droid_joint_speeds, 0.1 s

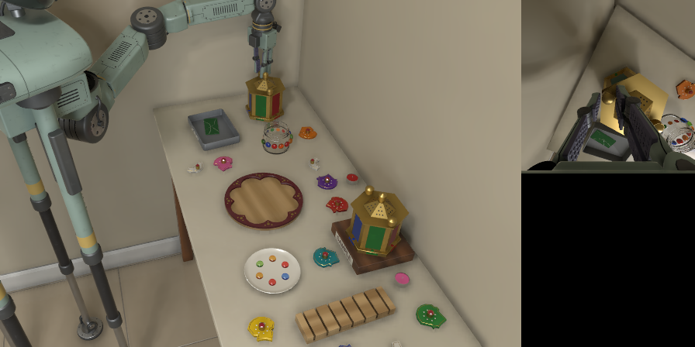R joints -28 106 96 55 73 95 -30, 881 -7 915, 0 0 -100, 4 -100 0, 25. Torso joints 605. Base. Camera -213 -1068 1775, 54 52 -66, 70 -71 2

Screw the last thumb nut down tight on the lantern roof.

[-0.01, 0.01, 0.00, 0.03, 0.00, -0.01, -0.10, 0.92, 0.000, 0.000, 0.000, 0.00]
